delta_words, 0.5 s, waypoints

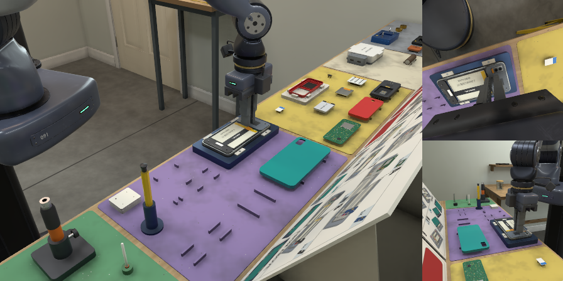R 80 412 712, 2 100 -1, 66 0 75, 8. Base. Camera 449, -1 55 83, 100 1 0

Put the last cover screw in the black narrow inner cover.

R up 5 near 1 tipaway 0 open 1 B500501500
